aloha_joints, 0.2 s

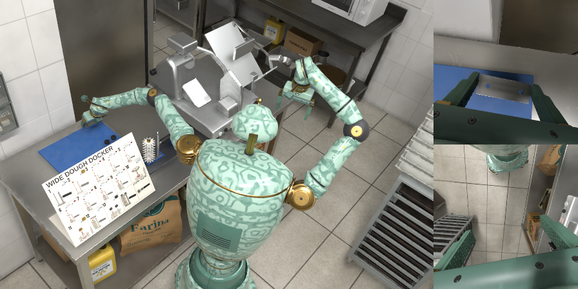R joints 158 22 -92 87 -91 142 -161, 338 -84 459, 0 0 -100, 0 100 0, 110. L joints 116 49 108 69 -67 -55 132, 233 855 51, 20 48 -85, 92 -40 -1, 86. Torso joints 267. Base. Camera -979 -215 1498, 67 22 -71, 40 -91 11
[2.024, 0.855, 1.892, 1.207, -1.169, -0.958, 2.300, 0.78, 2.755, 0.392, -1.602, 1.523, -1.587, 2.471, -2.809, 1.00, 0.267, 0.000, 0.000, 0.000]

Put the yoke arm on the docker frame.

[2.125, 0.859, 1.823, 1.252, -1.130, -1.080, 2.128, 0.73, 2.755, 0.391, -1.602, 1.523, -1.587, 2.470, -2.808, 1.00, 0.267, 0.000, 0.000, 0.000]
